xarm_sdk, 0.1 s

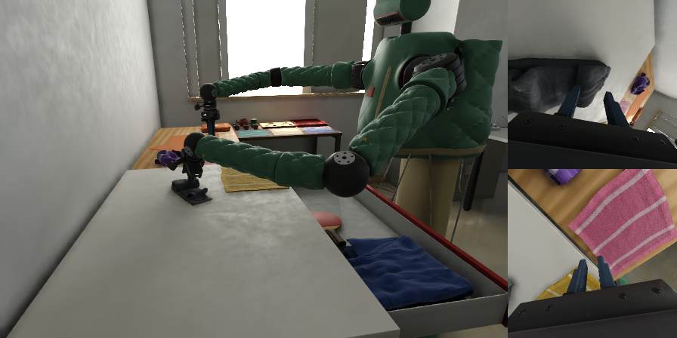R 830 -364 964, -1 0 -100, -46 -89 0, 20. L 937 41 886, 25 -62 -74, 28 -69 67, 44. Base. Camera 841 1187 1285, -14 -94 -32, -99 15 -2
right.set_servo_cartesian([830.5, -363.7, 964.0, 179.8, 0.2, -27.5])
right.set_gripper_position(154)
left.set_servo_cartesian([937.5, 40.6, 885.5, 138.0, 0.2, 22.4])
left.set_gripper_position(339)
base.move(0.0, 0.0, 0.0)

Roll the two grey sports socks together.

right.set_servo_cartesian([830.4, -363.5, 964.3, 179.7, 0.2, -27.5])
left.set_servo_cartesian([938.9, 37.7, 891.6, 146.4, 0.0, 21.8])
left.set_gripper_position(359)
